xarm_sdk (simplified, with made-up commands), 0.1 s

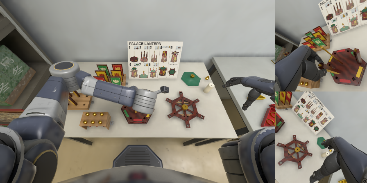R 346 -432 335, 0 1 -100, 97 26 1, 96, tips 15 -12 123, 21 106 124, 4 106 125, -13 107 122, -28 104 102. L 369 13 247, 1 1 -100, -90 -43 -1, 6, tips 15 -32 124, 15 -61 125, 7 -45 63, -10 -42 56, -22 -42 51. Base. Head 0 57. Camera 103 -2 753, 54 0 -84, 0 -100 0
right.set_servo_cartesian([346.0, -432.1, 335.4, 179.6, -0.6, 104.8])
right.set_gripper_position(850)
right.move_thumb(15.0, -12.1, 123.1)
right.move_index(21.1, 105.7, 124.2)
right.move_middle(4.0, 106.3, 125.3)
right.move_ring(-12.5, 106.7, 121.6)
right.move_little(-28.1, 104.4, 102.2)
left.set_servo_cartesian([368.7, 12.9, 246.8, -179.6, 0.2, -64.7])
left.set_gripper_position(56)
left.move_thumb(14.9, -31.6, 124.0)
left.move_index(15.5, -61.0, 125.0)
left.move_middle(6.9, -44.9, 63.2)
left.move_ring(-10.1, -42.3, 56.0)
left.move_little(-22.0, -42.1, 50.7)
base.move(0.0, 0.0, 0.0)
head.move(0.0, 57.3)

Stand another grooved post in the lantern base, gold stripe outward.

right.set_servo_cartesian([345.9, -432.5, 335.6, 179.6, -0.6, 104.8])
right.move_thumb(14.9, -12.0, 123.1)
left.set_servo_cartesian([352.0, -29.8, 241.5, -179.7, -0.2, -61.4])
left.set_gripper_position(0)
left.move_thumb(16.7, -47.7, 118.7)
left.move_index(18.1, -45.0, 119.3)
left.move_middle(6.8, -44.5, 63.2)
left.move_ring(-10.6, -41.8, 56.7)
left.move_little(-21.7, -42.1, 50.5)
head.move(0.2, 57.2)
